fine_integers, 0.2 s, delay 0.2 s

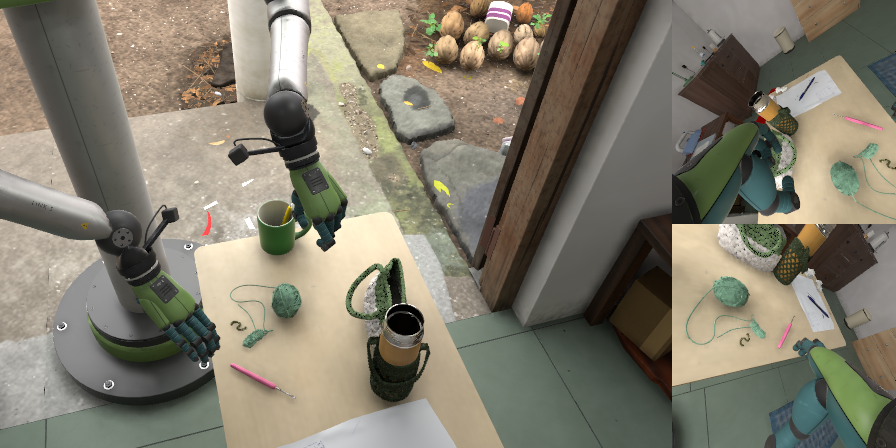R 443 23 65, -5 -14 -99, 84 53 -11, 96, tips 15 -36 106, 21 130 107, 4 130 108, -12 131 104, -31 125 83. L 458 285 203, -1 0 -100, -99 -14 1, 22, tips 17 -21 107, 17 -73 108, 6 -43 74, -9 -40 66, -22 -39 60. Camera 1083 -15 1002, -59 33 -74, 45 89 4
44289,2343,6475,14894,27268,-2270,9600,1517,-3630,10634,2069,12979,10655,409,13016,10835,-1248,13106,10449,-3066,12482,8341,45838,28516,20338,23680,-20536,-72,2200,1685,-2111,10651,1663,-7303,10761,631,-4319,7404,-945,-3994,6586,-2154,-3899,5967

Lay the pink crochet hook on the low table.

44299,-2960,13225,16565,26624,-1137,9600,1542,-3581,10688,2062,12983,10649,445,13021,10842,-1264,13090,10391,-3045,12516,8397,45842,28528,20331,23686,-20537,-87,2207,1694,-2111,10684,1686,-7287,10772,632,-4320,7414,-946,-3999,6596,-2140,-3892,5964
